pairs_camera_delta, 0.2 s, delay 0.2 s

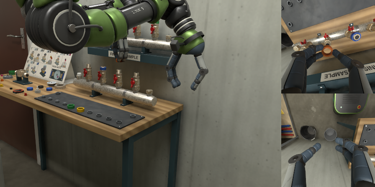R 129 -30 773, -4 96 27, -84 -18 51, 37, tips 0 -28 146, 12 27 147, -12 27 147. L -96 -159 1181, -3 96 28, -52 -25 82, 22, tips 0 19 145, 12 -20 146, -12 -20 146. Base. Camera 375, 3 -96 -28

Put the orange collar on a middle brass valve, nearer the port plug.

R: thumb thumb_x=+0 thumb_y=+0 thumb_z=+0 index index_x=+0 index_y=+0 index_z=+0 middle middle_x=+0 middle_y=+0 middle_z=+0 | L: position x=-1 y=+12 z=+5 grip=-14 thumb thumb_x=+0 thumb_y=-8 thumb_z=-2 index index_x=+0 index_y=+7 index_z=-2 middle middle_x=+0 middle_y=+7 middle_z=-2 | base forward=+0 left=+0 turn_left=+0.0
